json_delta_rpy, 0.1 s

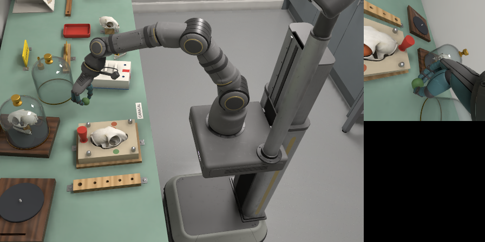R 566 -94 114, 0 -16 -99, 83 56 -9, 20, tips 13 18 105, 20 50 106, 6 50 106. Base. Camera 456 855 1079, -17 -64 -75, -98 17 8

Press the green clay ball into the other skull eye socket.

{"arm": {"position": {"x": -11.6, "y": 19.0, "z": 2.9}, "rotation": {"roll": -2.6, "pitch": -0.7, "yaw": 1.3}, "grip": 0.06}}
